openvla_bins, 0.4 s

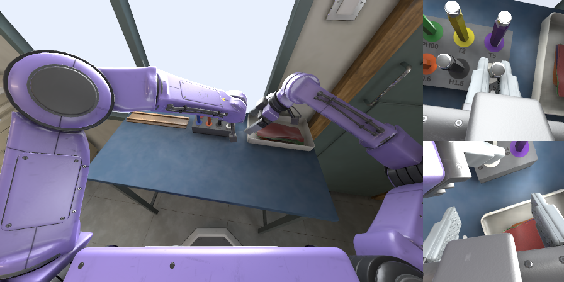R 163 -80 580, -44 35 83, 32 -80 51, 93. L 83 -96 616, 10 1 99, 99 13 -10, 15. Base. Head 0 52. Camera 517, 0 -62 -79

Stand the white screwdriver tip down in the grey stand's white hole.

128 128 128 128 128 128 251 127 128 128 128 128 128 70 128 128 128 128 128
